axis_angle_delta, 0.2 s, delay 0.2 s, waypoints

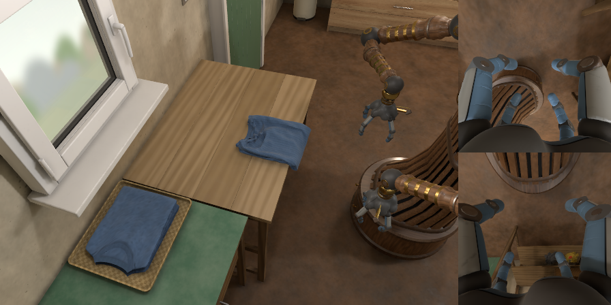R 322 -12 770, 2 0 -100, 75 66 1, 162, tips 0 -91 179, 91 0 179, 0 91 179, -91 0 179. L 291 488 719, 0 0 -100, 82 57 0, 100, tips 0 60 179, 60 0 179, 0 -60 179, -60 0 179. Base. Camera 581 1395 2135, 24 -59 -77, -95 -31 -6

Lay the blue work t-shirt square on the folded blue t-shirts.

right position: -0.1 0.0 -3.7; rotation: 0.20 -0.98 0.09 0.2; gripper: 16.2; thumb: 0.0 0.0 0.0; index: 0.0 0.0 0.0; middle: 0.0 0.0 0.0; ring: 0.0 0.0 0.0
left position: 0.0 0.0 -3.6; rotation: 0.92 0.03 -0.39 0.3; gripper: 10.1; thumb: 0.0 0.1 0.0; index: 0.0 0.0 0.0; middle: 0.0 0.0 0.0; ring: 0.0 0.0 0.0
base: 0.0 0.0 0.0
